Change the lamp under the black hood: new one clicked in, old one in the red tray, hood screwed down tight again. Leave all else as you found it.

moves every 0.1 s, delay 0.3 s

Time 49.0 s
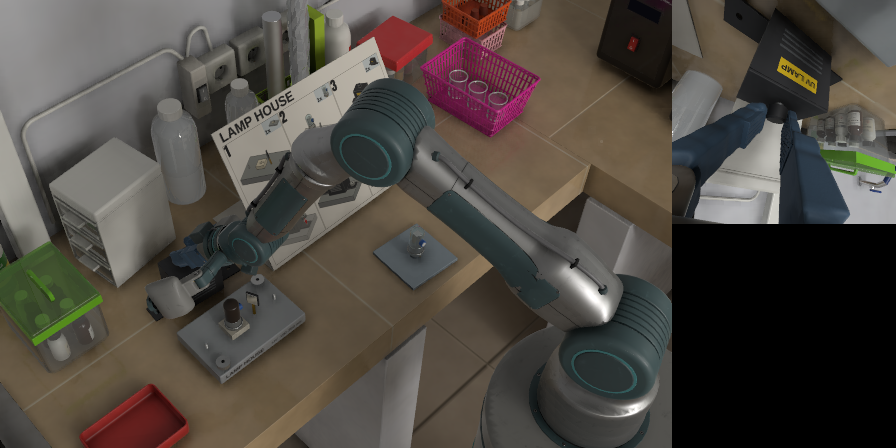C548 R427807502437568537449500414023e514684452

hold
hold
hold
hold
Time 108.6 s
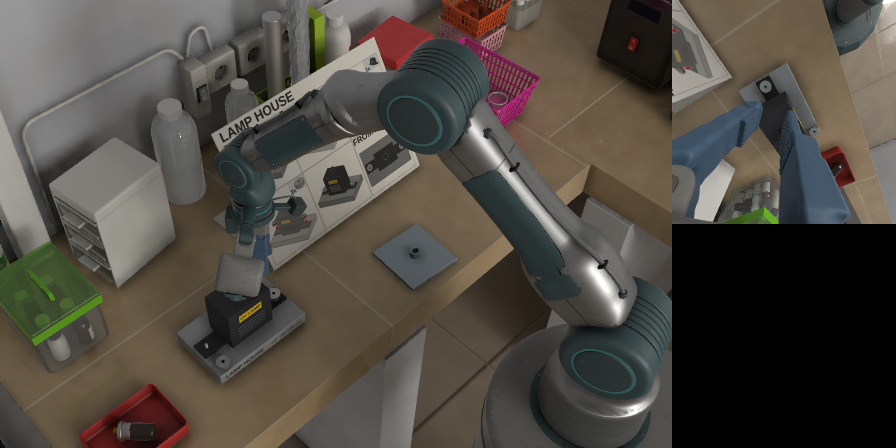C548 R466791482501600497489498401034e528665448

R485499480501545506500
R485501482501545507500
R487502483500545507500
R488504483499545507500
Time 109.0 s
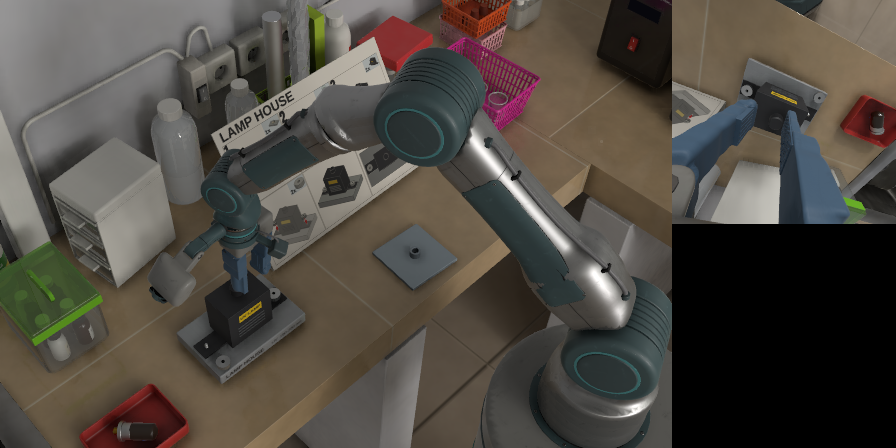C548 R459791473496600504429500429035e527663441

R489509484498545508500
R489513484498545508500
R491520487497545507500
R493527489496544506500
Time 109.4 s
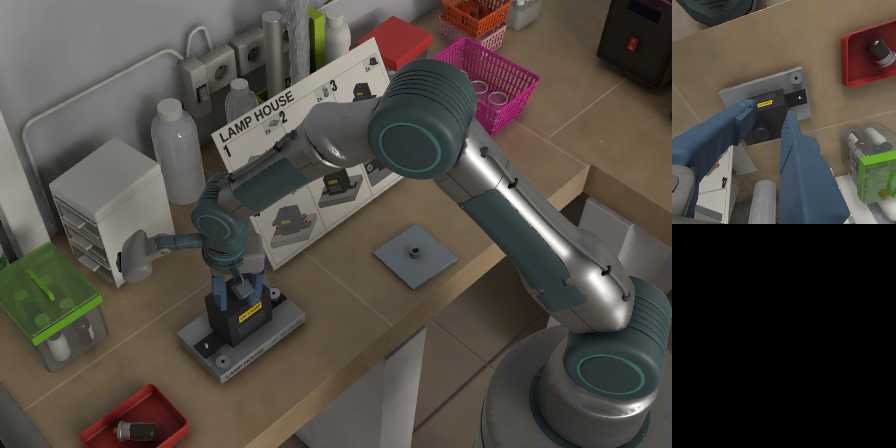C548 R452793466491599509401492489035e524664436

R495537492495541504500
R497541494496535503500
R499536496498521502500
R501525498
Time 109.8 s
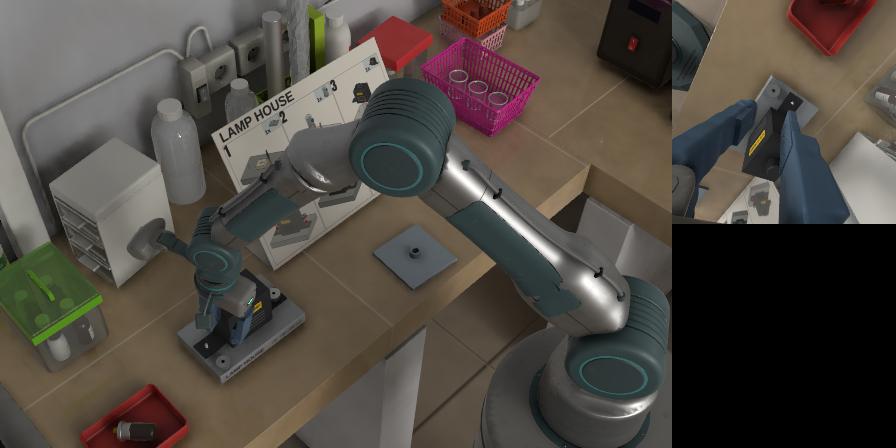C548 R448803461489599511416485552035e519668434

R502512500
R502503500
hold
hold
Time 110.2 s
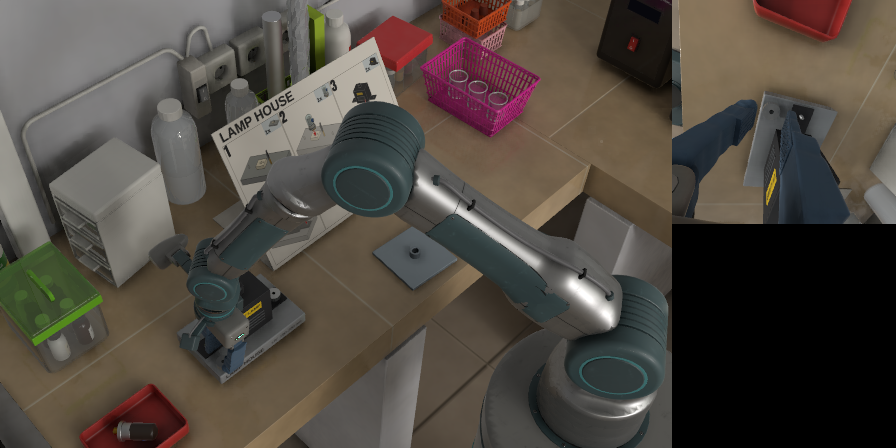C548 R447817460490599511433485572035e511678435

R501499500
hold
hold
hold
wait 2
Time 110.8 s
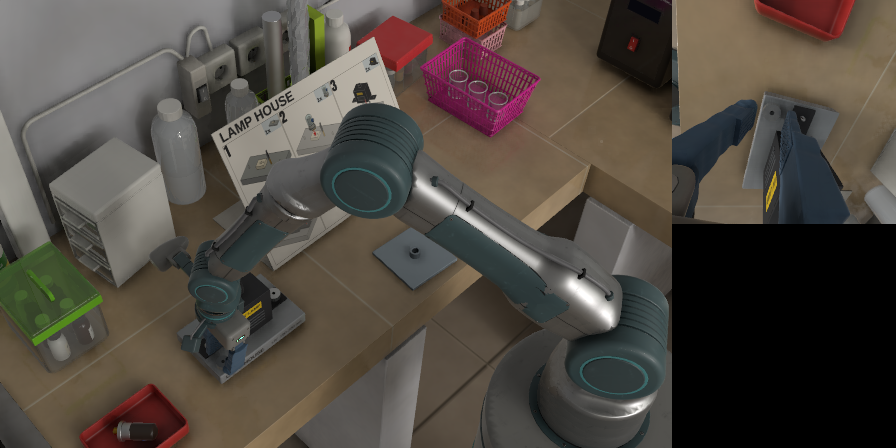C548 R447818460490599511432485572035e511679435

hold
R501505499500501500500
R501512499
R502515498500501500500
R503512498
R503506498
hold
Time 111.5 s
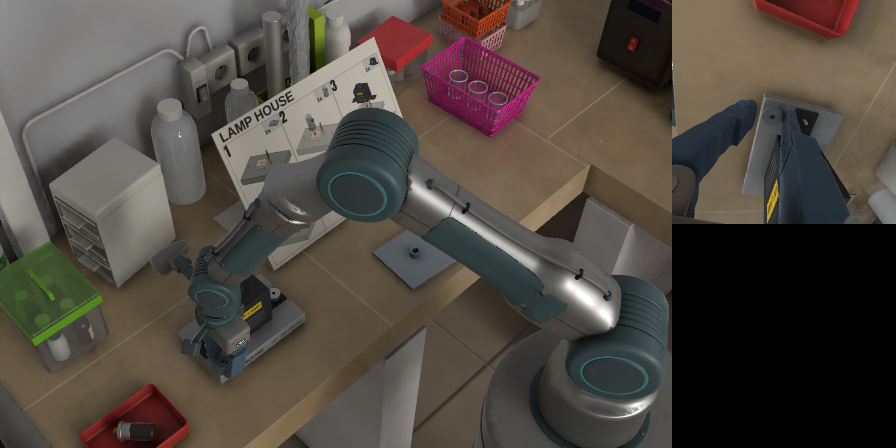C548 R447821460490599511433485573035e509681435

hold
R501499500500500500465
hold
hold
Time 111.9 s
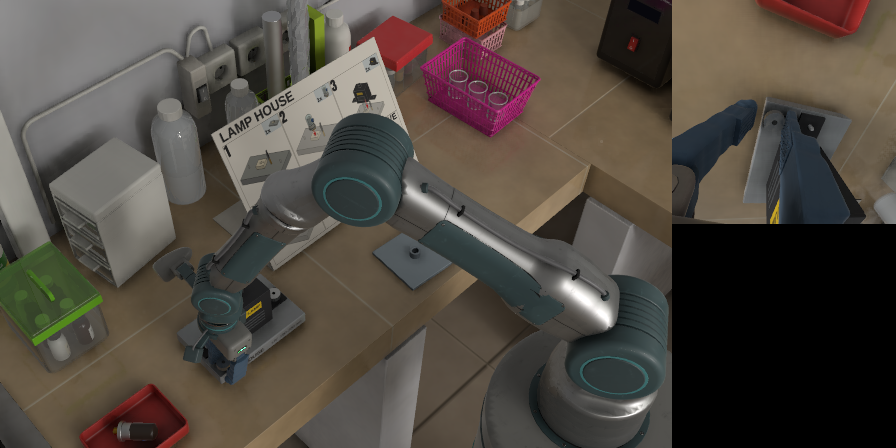C548 R448824459490599512433485573035e508683435

hold
hold
hold
R501491500
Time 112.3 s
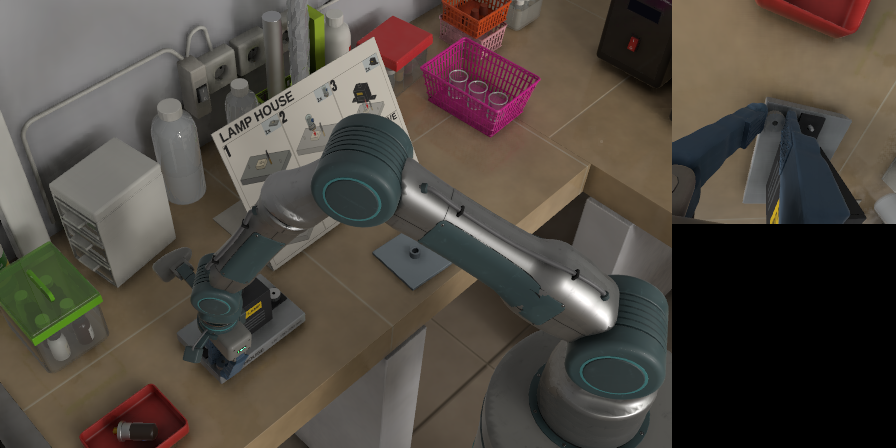C548 R448824459490599512433485573022e508683435

R499485503
R490486513
R482492522
R482498522
R487500515
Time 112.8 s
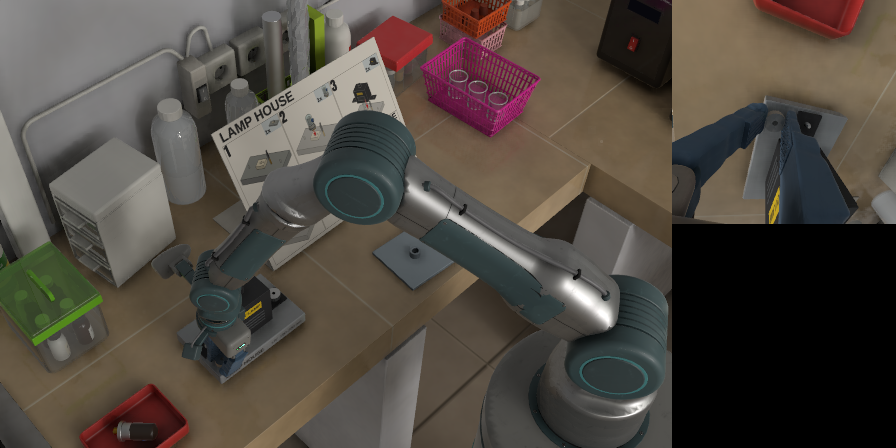C548 R447822460490599512433485573022e509681435

R494499507
hold
hold
hold
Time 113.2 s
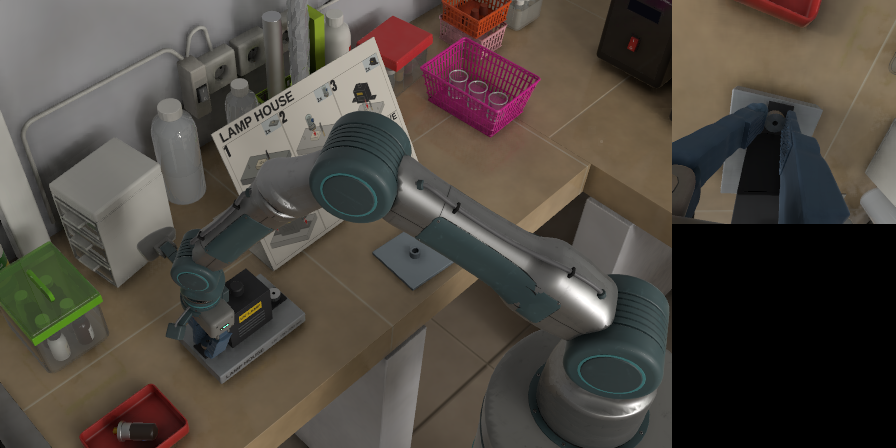C548 R440820468490599511433485573022e507686439

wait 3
R501500501
R501501501
R501502501
R501501500
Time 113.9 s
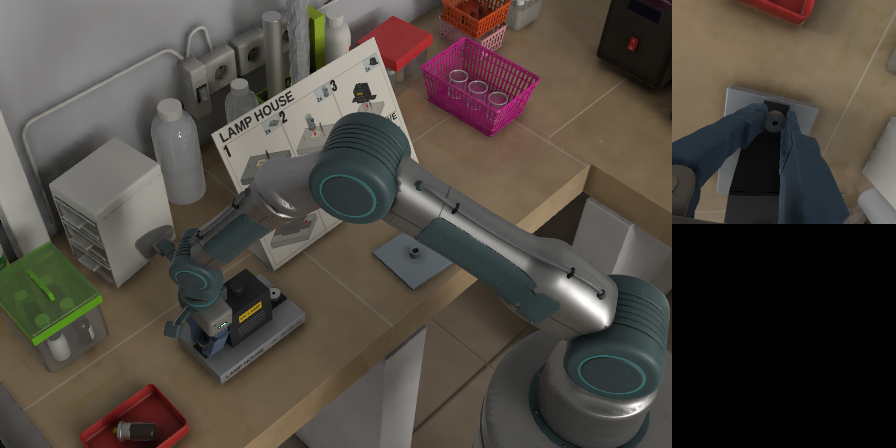C548 R440820468490599512433485573022e507686439

R502502500
R502502500500500501510
R502501500500500500506
R502500500500500500500
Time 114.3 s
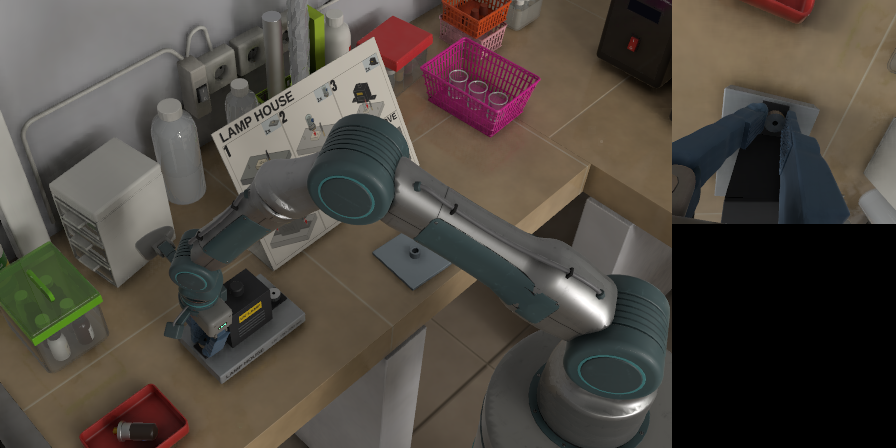C548 R439822469490599511433485573022e507687440

hold
hold
hold
R502499500
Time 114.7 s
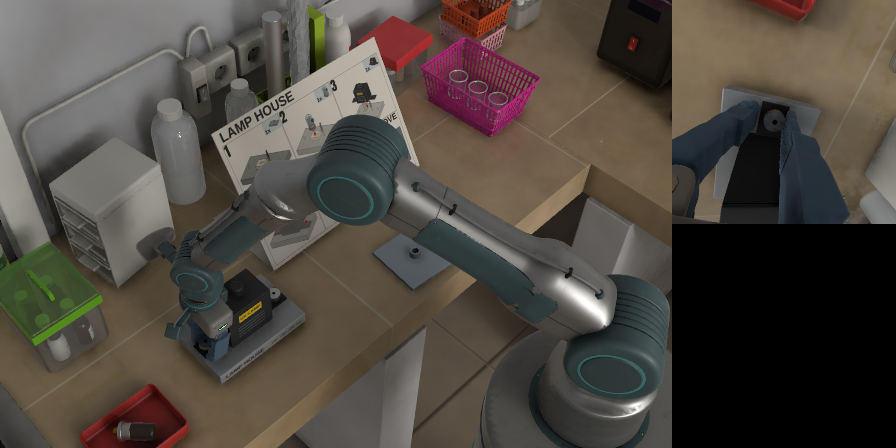C548 R439823469490599511433485573029e507688440

R504498504
R503497507
R493496498
R484497485
R489499482
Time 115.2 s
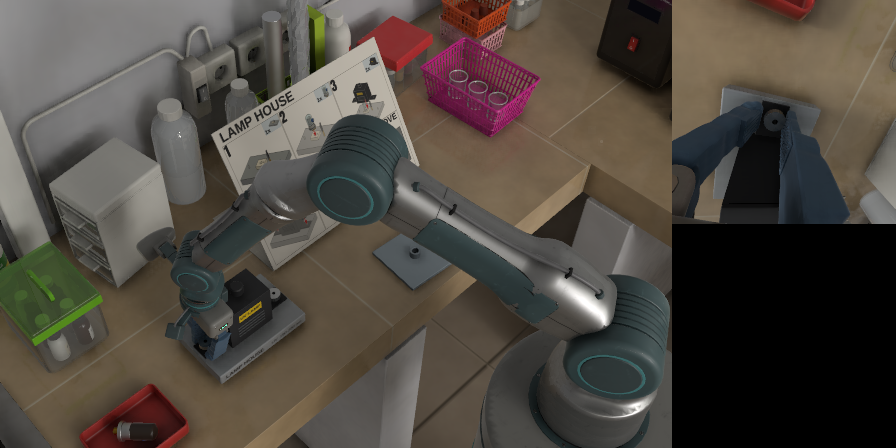C548 R440823469490599512433485573028e507688440

R501499490
R516498505
R523498516
R519499516
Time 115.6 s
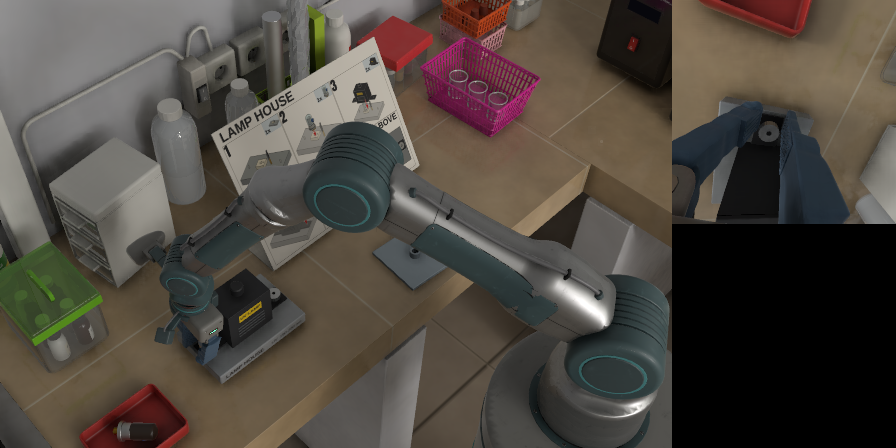C548 R436822466490599512433485573028e505689438

R505499508
R488499494
R480499484
R489499483
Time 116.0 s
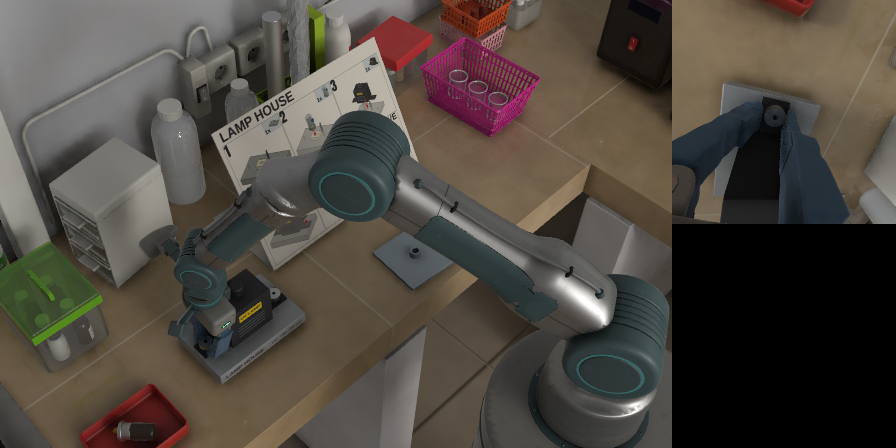C548 R441822470489599511433484573028e507687441

R503499491
R516498505
R523498516
R519498516
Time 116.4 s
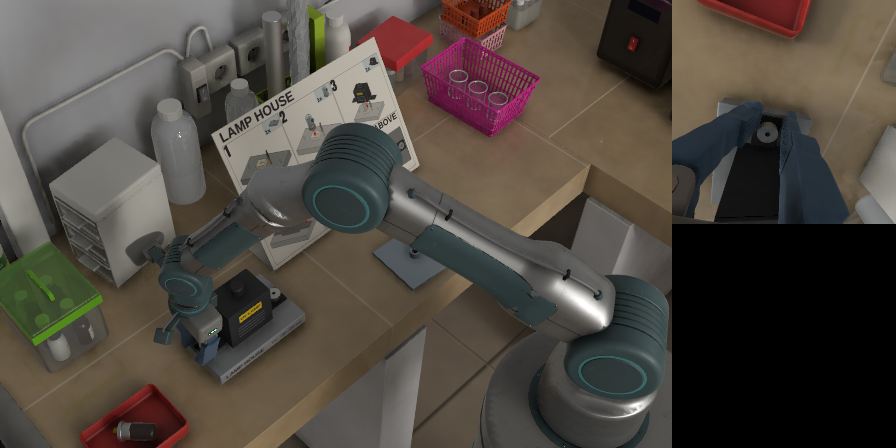C548 R435822466490599512433485573028e505689438

R505499509
R489499495
R481499484
R488499483
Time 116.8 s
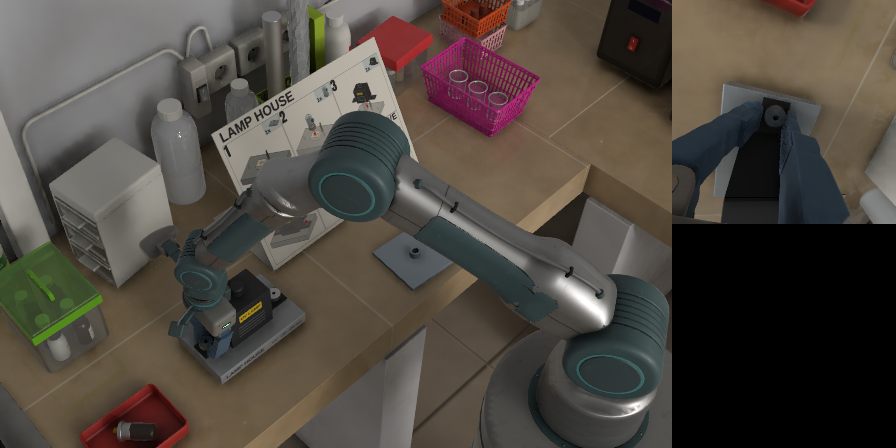C548 R441822470489599511433484573028e507687441

R502499491
R516498505
R523498516
R518499516
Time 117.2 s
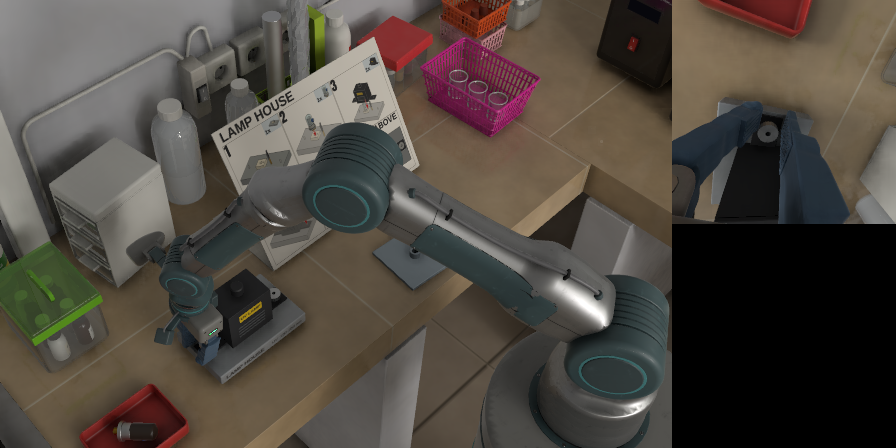C548 R435823466490599512433485573028e505690438

R504499508
R487499494
R481499484
R489499483
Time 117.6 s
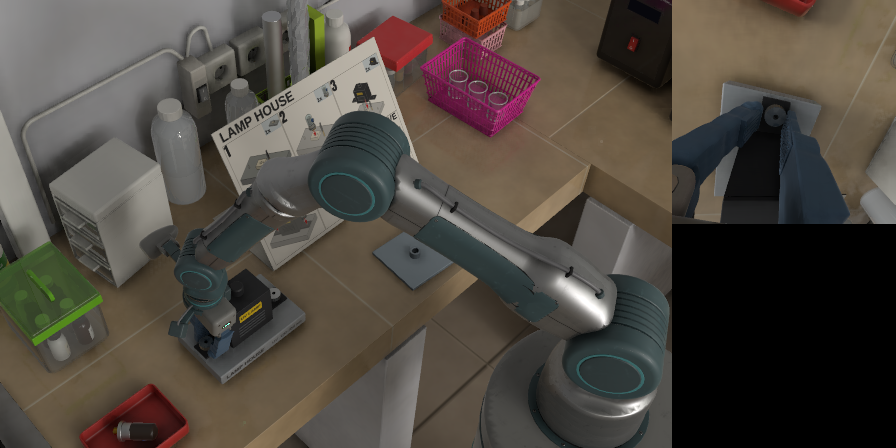C548 R441822470490599511433485573028e507687441

R502499491
R516498505
R522498516
R517499513
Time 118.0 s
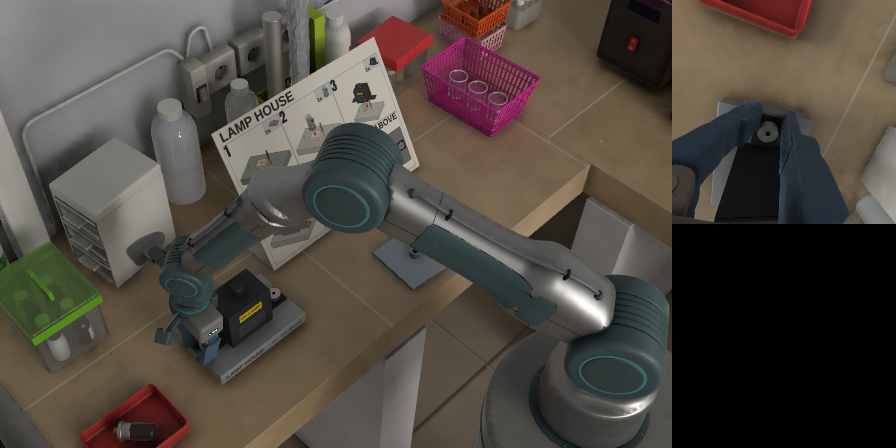C548 R436823466490599512433485573028e505690438

R505499505
R499499500
hold
R501498500
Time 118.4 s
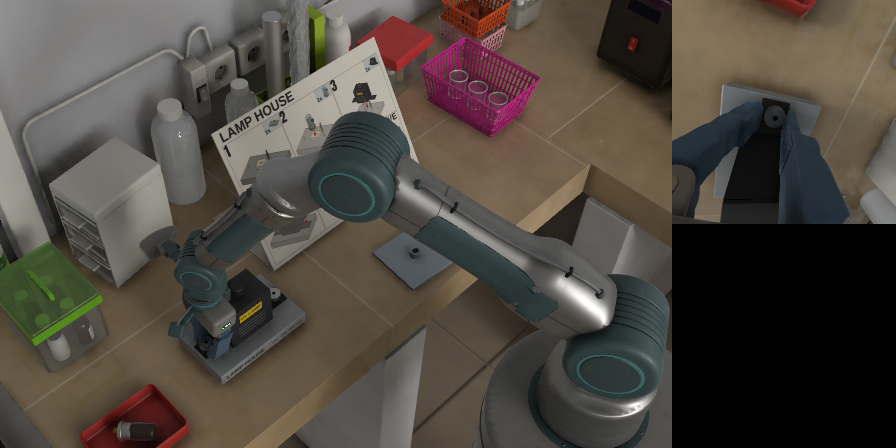C548 R441822470489599512433484573028e507687441

hold
hold
hold
hold
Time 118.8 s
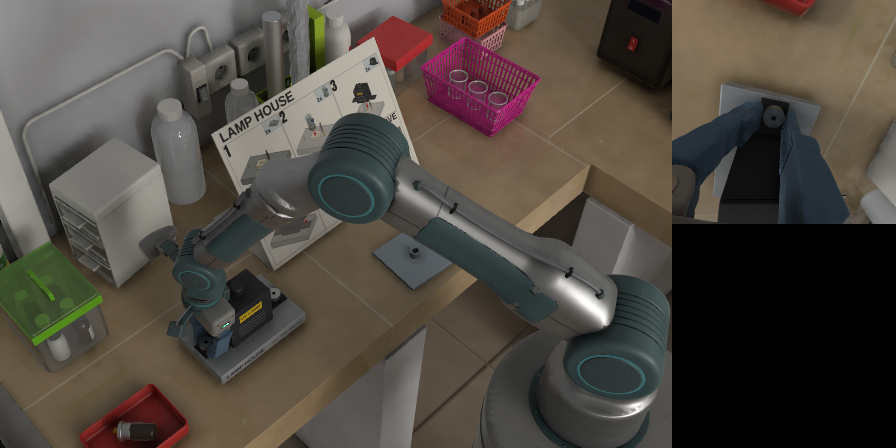C548 R440823470490599511433485573028e507688441

R502499502500499500500
R501499503
R492498494
R484498483
R489498482
R503499491
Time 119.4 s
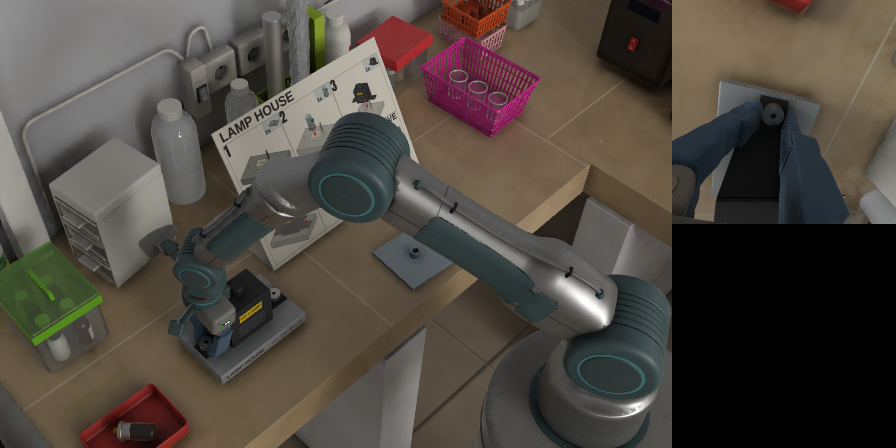C548 R440823470490599511433485572028e507688441

R516498506
R523499516
R519500515
R505500508
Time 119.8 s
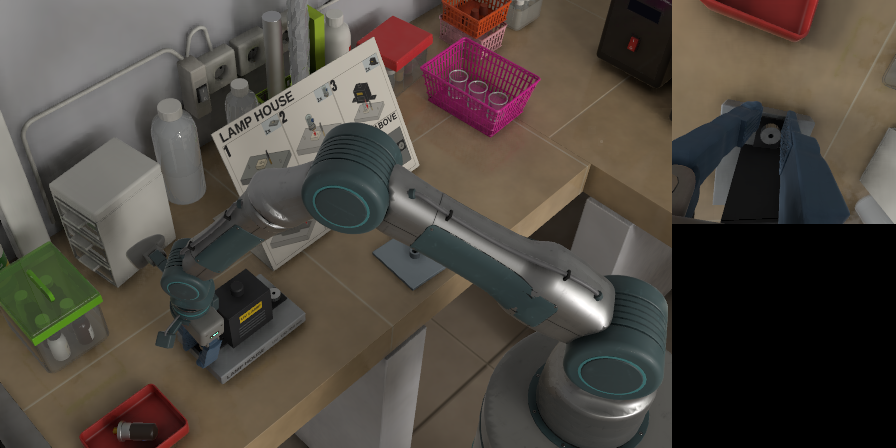C548 R436822465489599512433484572028e505689438

R488499494
R481499484
R489499483
R503499491
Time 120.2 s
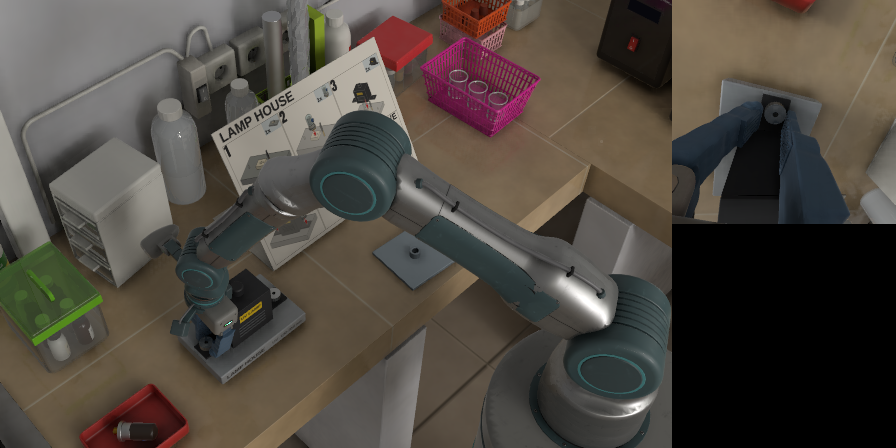C548 R440823470489599511433485572028e507687441

R516498505
R523498516
R519498516
R505498509
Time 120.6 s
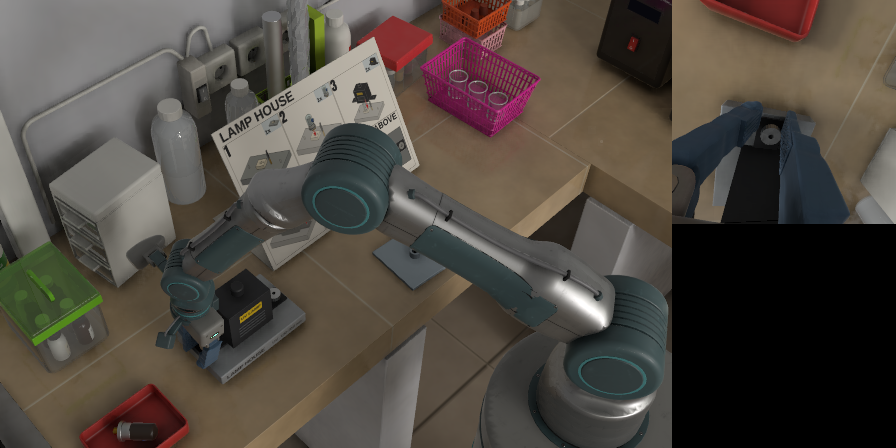C548 R436823465489599512433484572028e505689438

R489499494
R481499483
R488499483
R503499491
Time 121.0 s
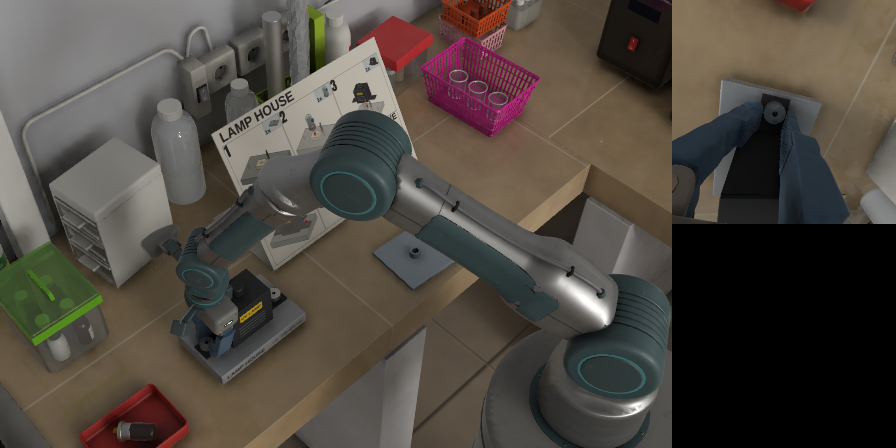C548 R441822470489599511433485572028e507687441

R516498506
R523498516
R518499516
R504499509
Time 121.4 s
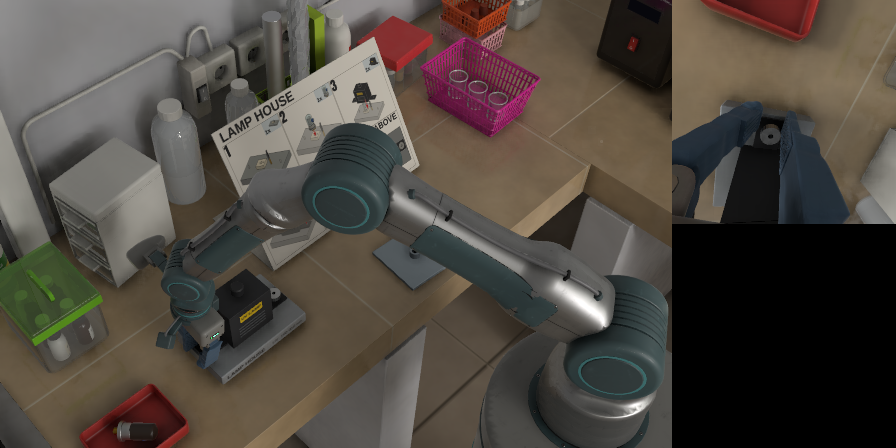C548 R436823465489599512433484572028e505689438

R488499495
R481499483
R488499482
R501499491
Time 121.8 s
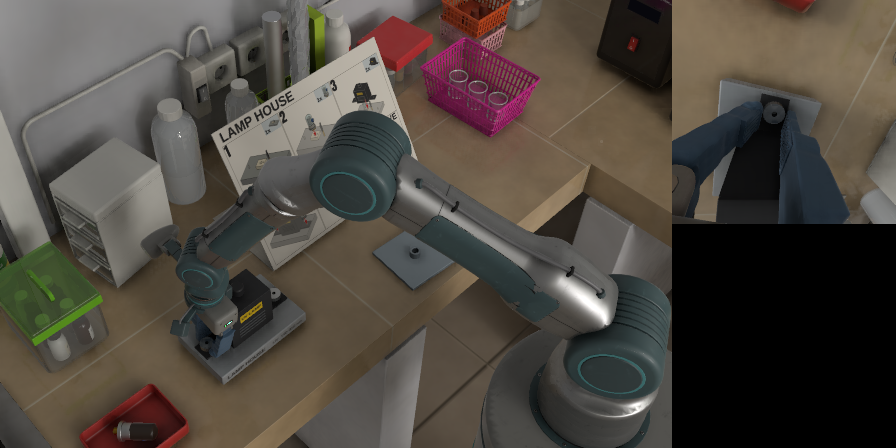C548 R440823470490599511433485572028e507687441

R516498506
R523498517
R518499516
R504499508
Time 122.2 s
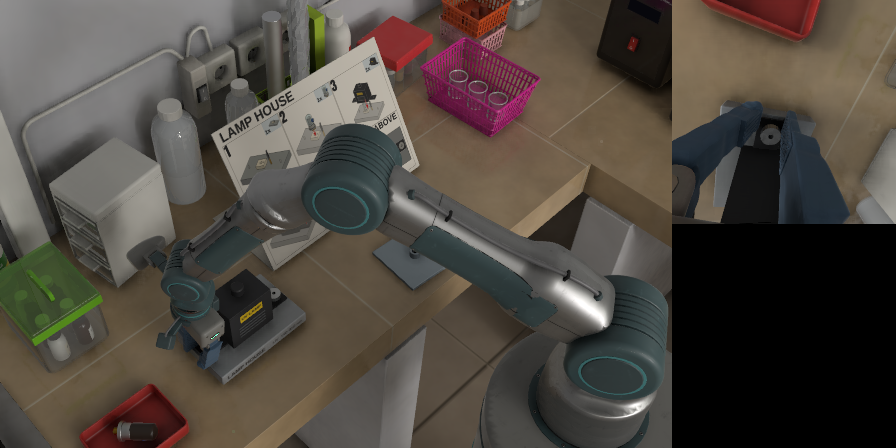C548 R437823465489599512433484572028e505689438

R487498494
R480499484
R488499483
R501499491
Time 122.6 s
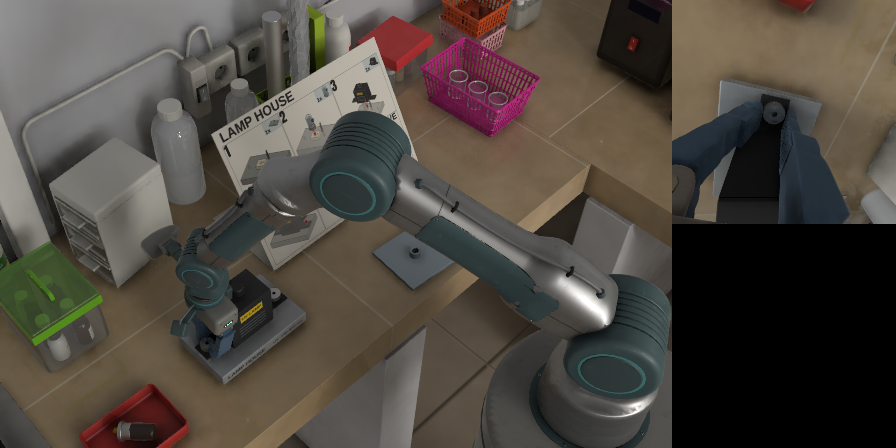C548 R441823470490599511433485572028e507687441

R516498505
R522497516
R517499514
R504499505
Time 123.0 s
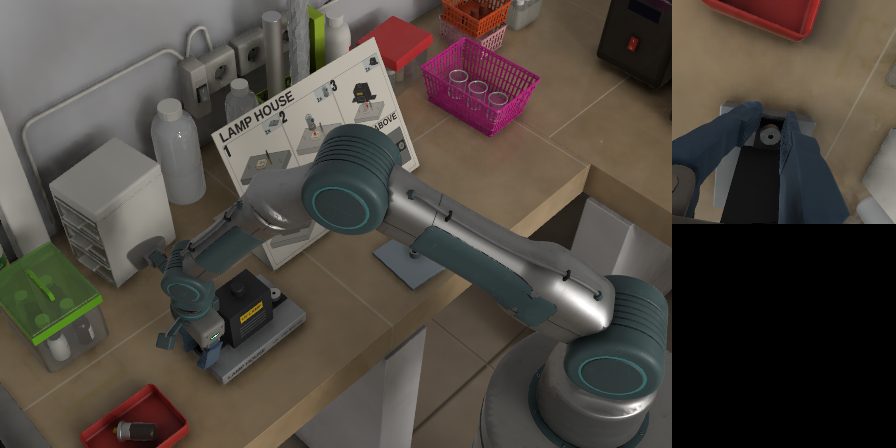C548 R437823465490599512433484572028e505689438

hold
hold
hold
hold
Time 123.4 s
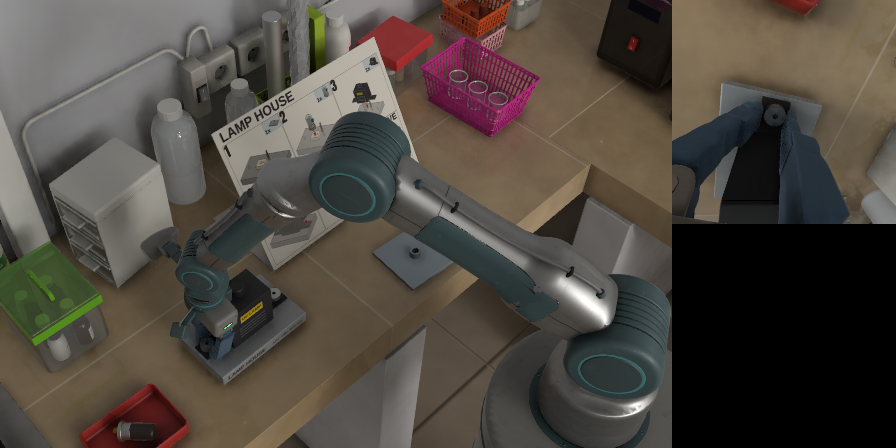C548 R441823469490599511433485572028e507687441

R501498500
hold
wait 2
R502498502500499500500
R501498503500498500500
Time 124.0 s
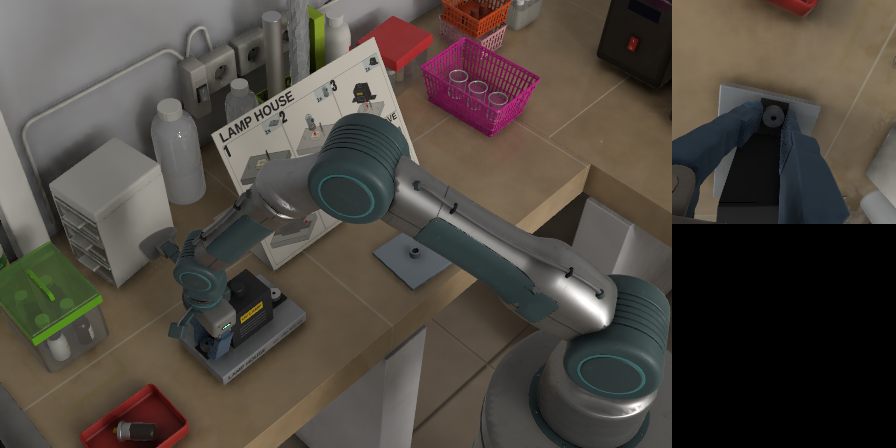C548 R441823469490599511433485572028e507688441

R492498494
R484499483
R488499482
R501499490
R516498505
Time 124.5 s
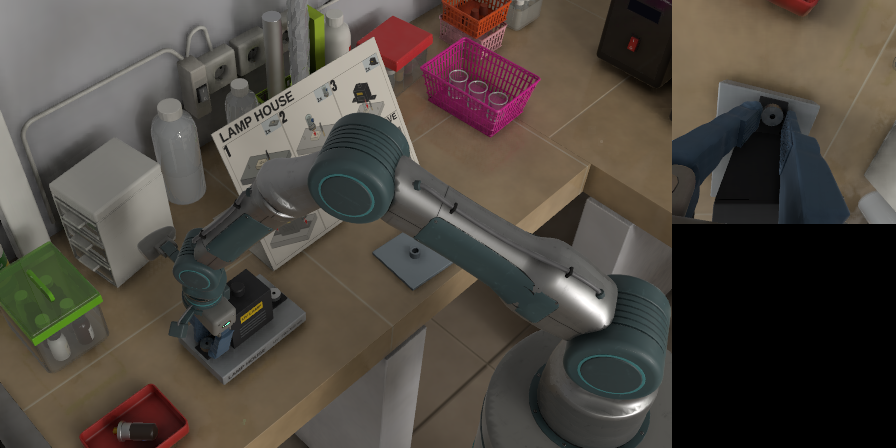C548 R440823469490599511431485571028e506688440

R522498517
R518499516
R504499508
R488499494
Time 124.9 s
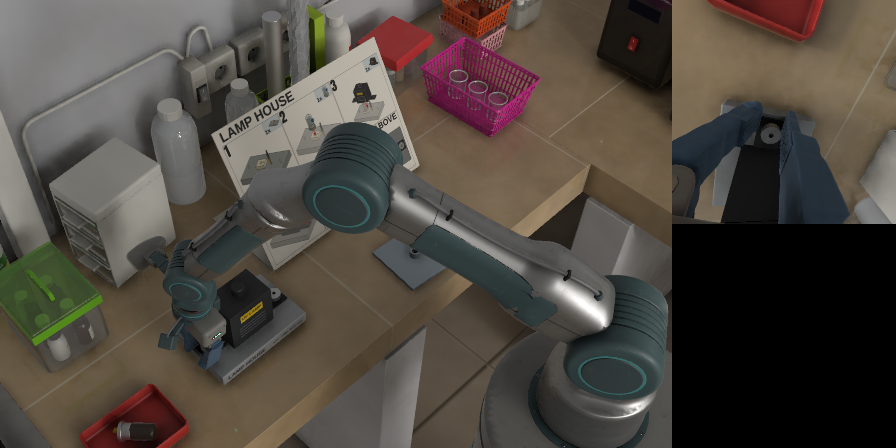C548 R437823466489599512431484571028e506688438

R481499484
R489499483
R502499491
R515498505
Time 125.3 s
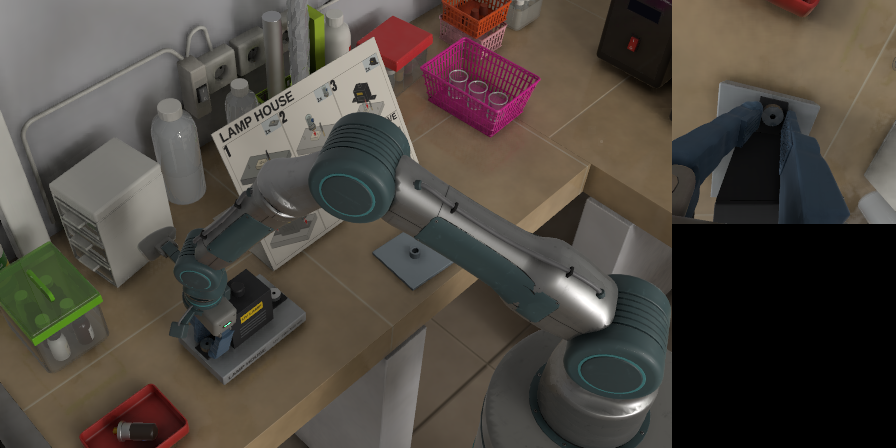C548 R439823469490599511431485571028e506688440

R522498517
R518499517
R504499509
R488499494
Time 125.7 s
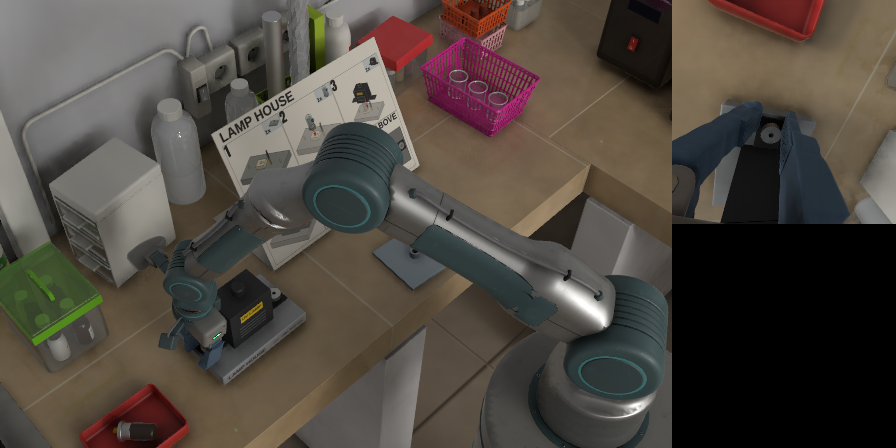C548 R438823466489599512431484571028e506688438

R481499483
R488499482
R502499491
R516498506
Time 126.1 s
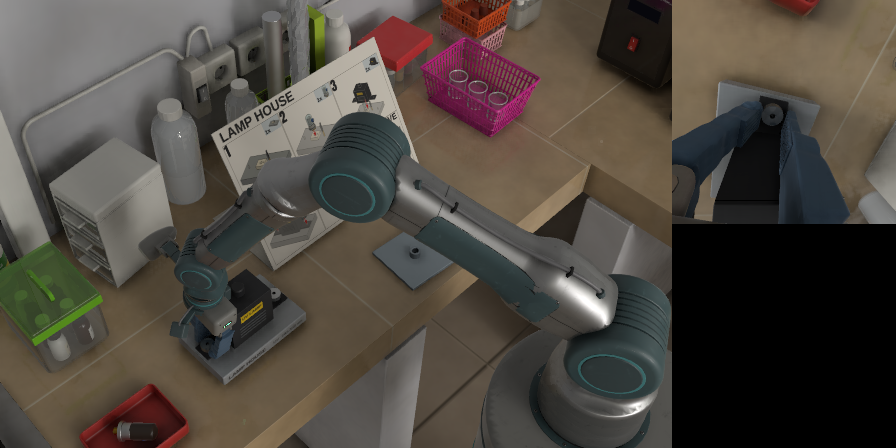C548 R440823469489599511431485571028e506688440

R522498517
R517499516
R504498509
R488499494
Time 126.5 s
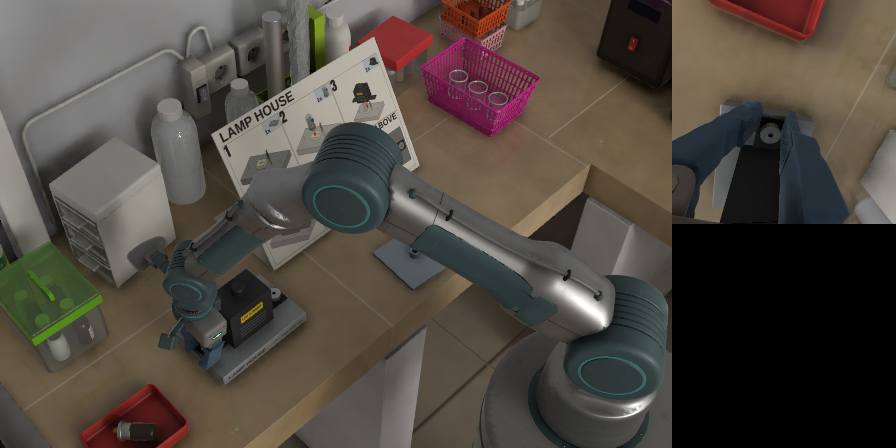C548 R438823466489599512431484571028e506688438

R481499483
R487499483
R501498491
R516498505
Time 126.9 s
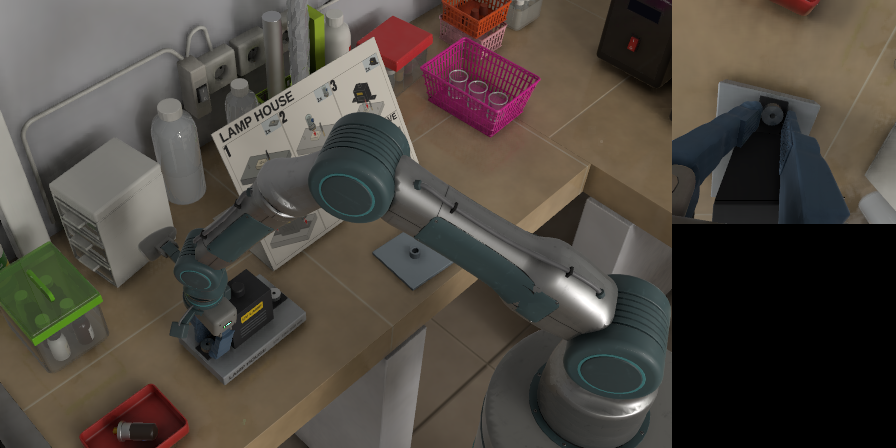C548 R440823469490599511431485571029e506688440

R522498516
R518500514
R506499506
hold
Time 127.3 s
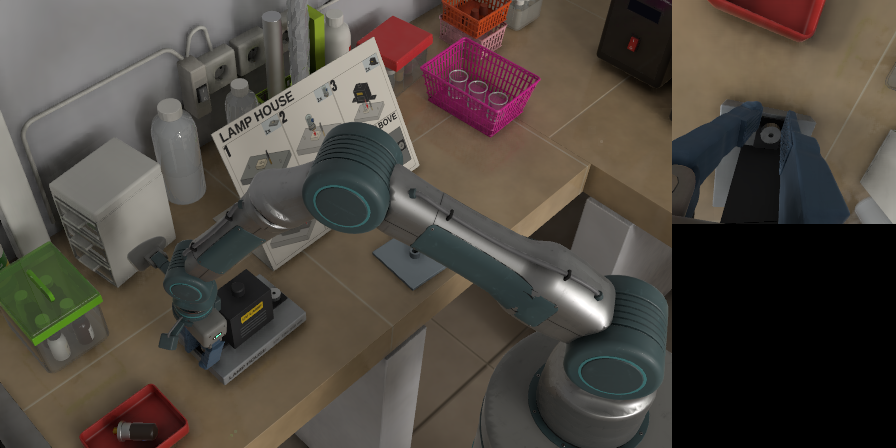C548 R437823465489599512431484571028e506688438

hold
hold
R501498500
hold
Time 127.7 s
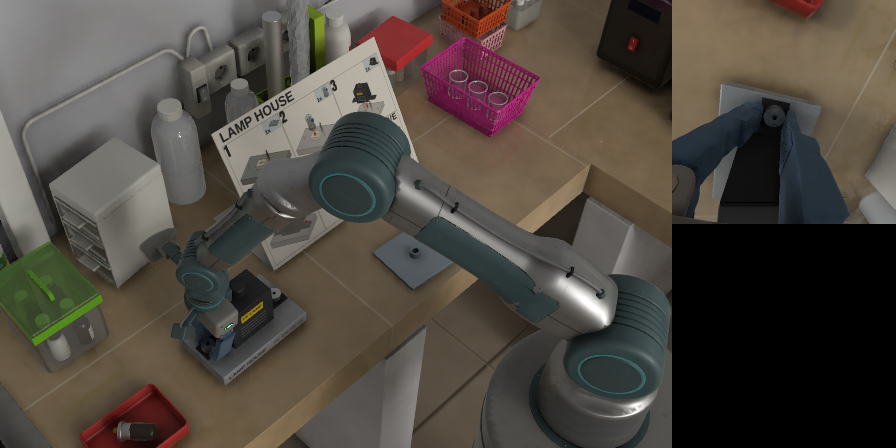C548 R441823469489599511431485571028e507687440

hold
R501499500
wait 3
R500498498500492501500
R499498496500484501500
R499499494501481500500
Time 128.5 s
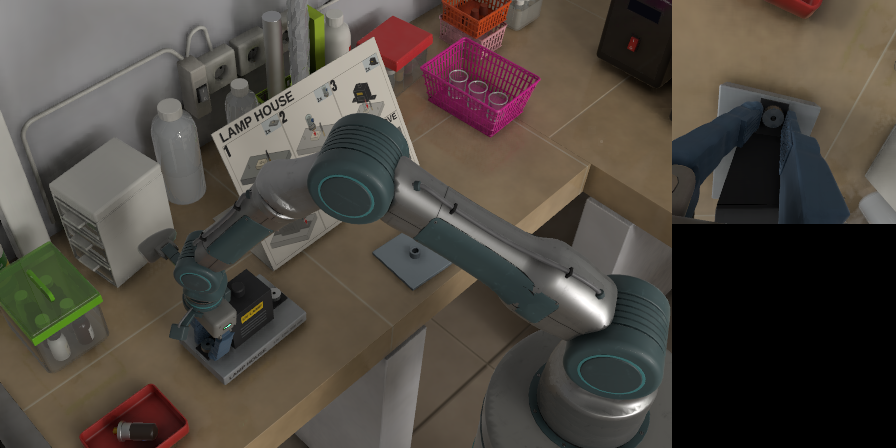C548 R441823469490599511431485571028e507688440

R499499494501482500500
R500499495500489500500
R501499497499496500483
hold
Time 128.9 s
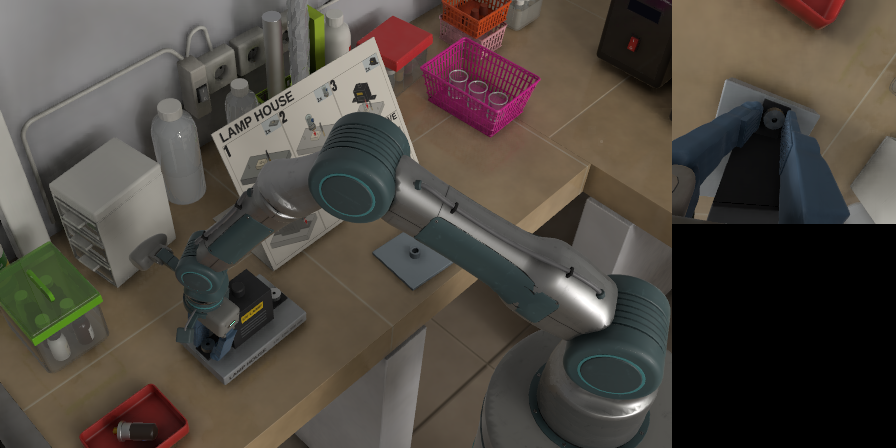C548 R440823468488599509420484557028e507687440

hold
hold
R501499500500502500500
R502500500500509500500
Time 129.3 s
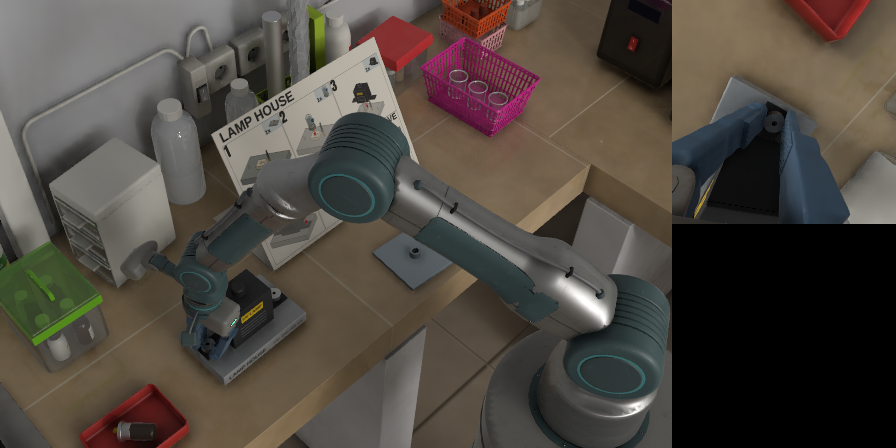C548 R440823467487599508414485548023e507687440

R503500500500516500500
R503501500499520500500
R503501500499521500500
R504501500500521500500
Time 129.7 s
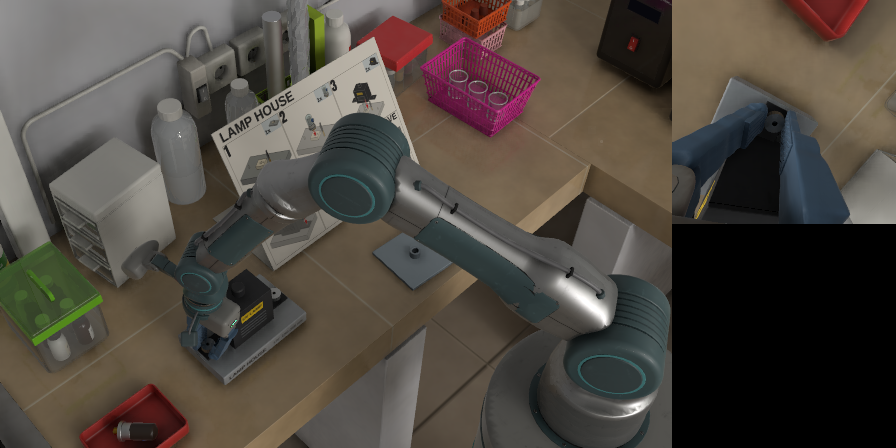C548 R440823467487599509416485552022e507687440

R504501500500521500500
R504501500500522501500
R505501500500521500500
R505501500499514500500
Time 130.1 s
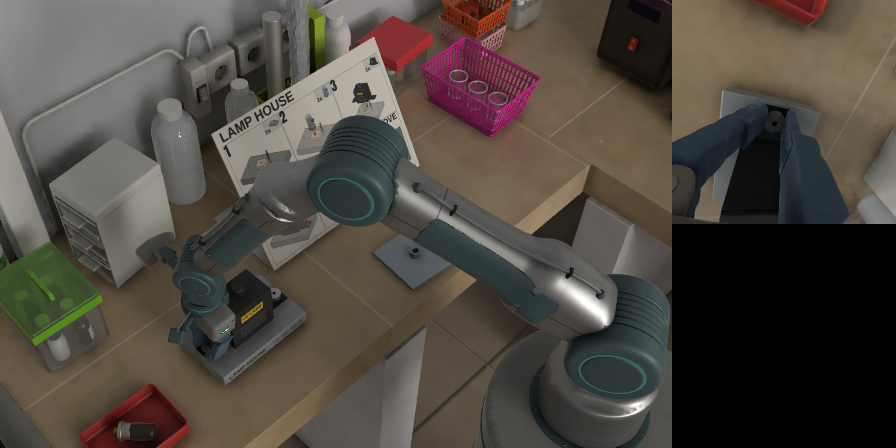C548 R440823467490599512433485573022e506688439

R504501499499506500510
R504501499500502500504
hold
hold
